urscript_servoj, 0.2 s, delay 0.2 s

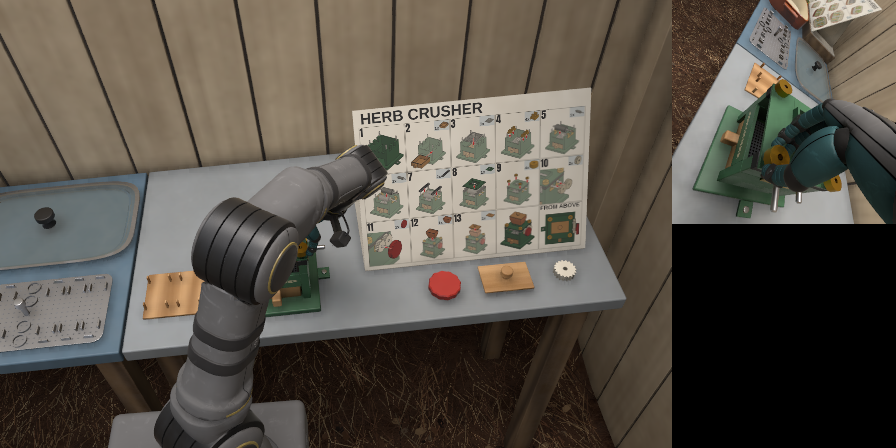R joints 51 18 20 106 32 68 -116, 408 -107 141, 0 -1 -100, 34 94 -1, 17, tips 12 23 104, 18 53 105, 3 53 105. Torso joints 531. Base. Camera -266 -168 956, 66 0 -75, -6 -100 -5
servoj([0.8844, 0.3142, 0.3541, 1.8573, 0.5638, 1.1857, -2.0284])
rq_move(200)
set_thumb([0.012, 0.023, 0.104])
set_index([0.018, 0.053, 0.105])
set_middle([0.003, 0.053, 0.105])
set_torso([0.531])
set_base([0.000, 0.000, 0.0000])

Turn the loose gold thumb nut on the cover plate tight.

servoj([0.8566, -0.0658, 0.3454, 2.3004, 0.8687, 0.5369, -1.3406])
rq_move(248)
set_thumb([0.015, 0.037, 0.100])
set_index([0.017, 0.045, 0.102])
set_middle([0.004, 0.048, 0.103])
